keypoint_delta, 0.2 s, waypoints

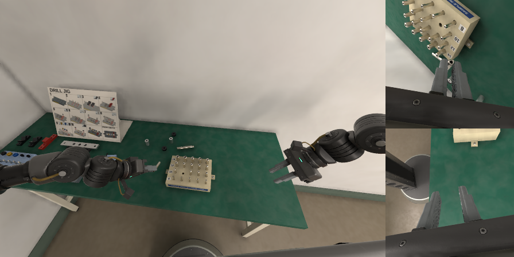R 305 514 246, -57 82 -4, -8 0 100, 30. L -171 571 302, 54 73 42, -81 59 2, 9. Base. Camera 725, 0 73 68, 100 0 0

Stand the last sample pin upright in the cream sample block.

R500500500 L524479524519502463499509479 B500500500
